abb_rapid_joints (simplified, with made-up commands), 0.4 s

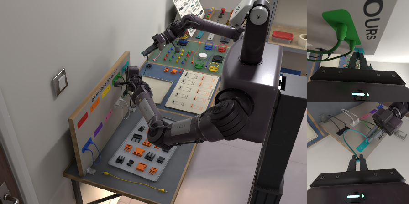R joints 14 71 -7 83 -51 26 -79, 591 -414 323, 66 59 -46, -12 69 71, 10. L joints 50 -7 -67 57 -3 -9 124, 637 -286 285, 60 -77 -21, 0 -26 96, 10. Torso joints 861. Base. Camera 23 1070 1276, 26 -74 -63, -94 -33 0
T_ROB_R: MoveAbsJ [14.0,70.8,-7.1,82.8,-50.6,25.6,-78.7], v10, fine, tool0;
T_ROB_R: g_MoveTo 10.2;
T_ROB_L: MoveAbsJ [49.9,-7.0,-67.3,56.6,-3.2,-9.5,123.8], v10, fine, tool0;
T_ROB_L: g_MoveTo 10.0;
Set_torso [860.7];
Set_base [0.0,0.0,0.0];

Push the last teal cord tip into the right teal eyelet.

T_ROB_R: MoveAbsJ [14.5,70.7,-7.6,82.5,-50.8,25.6,-78.9], v10, fine, tool0;
T_ROB_R: g_MoveTo 0.0;
T_ROB_L: MoveAbsJ [50.5,-7.8,-67.0,54.5,-3.3,-8.5,123.8], v30, fine, tool0;
T_ROB_L: g_MoveTo 0.0;
